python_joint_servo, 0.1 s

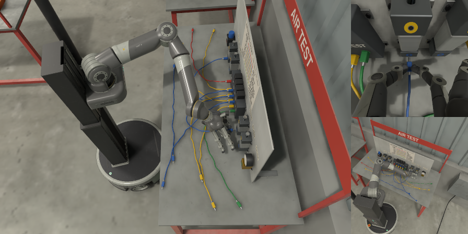R joints -17 81 -65 108 116 70 -25, 661 -324 67, 63 -18 -76, -28 -96 0, 6, tips 0 -16 175, 30 125 156, 0 14 177, -30 126 156. Torso joints 871. Base. Camera 343 -923 1368, 3 50 -87, 97 -21 -8
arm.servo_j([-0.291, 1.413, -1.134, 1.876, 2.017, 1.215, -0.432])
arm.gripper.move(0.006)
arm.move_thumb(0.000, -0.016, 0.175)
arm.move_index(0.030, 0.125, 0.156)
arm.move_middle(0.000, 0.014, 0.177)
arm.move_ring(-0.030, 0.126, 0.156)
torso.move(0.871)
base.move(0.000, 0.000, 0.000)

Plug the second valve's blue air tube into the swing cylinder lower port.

arm.servo_j([-0.289, 1.414, -1.134, 1.860, 2.022, 1.200, -0.414])
arm.gripper.move(0.000)
arm.move_thumb(0.000, 0.013, 0.160)
arm.move_index(0.030, 0.127, 0.154)
arm.move_middle(0.000, -0.029, 0.150)
arm.move_ring(-0.030, 0.128, 0.154)
